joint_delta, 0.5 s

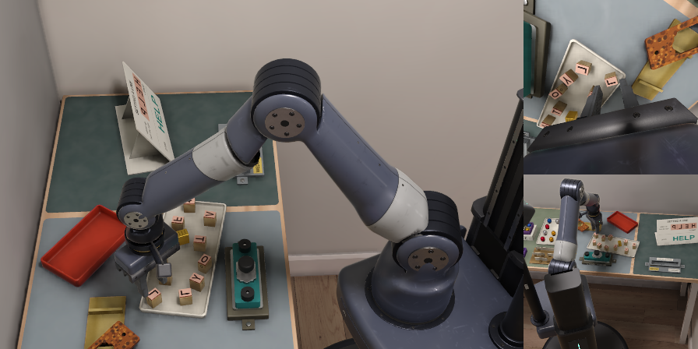R joints 28 47 84 0 50 -139, 481 -227 67, 0 1 -100, 94 34 0, 34. Torso joints 506. Base. Camera 670 630 1252, -30 -63 -72, -91 42 2

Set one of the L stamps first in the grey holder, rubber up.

R497520504500475503500 B500500500
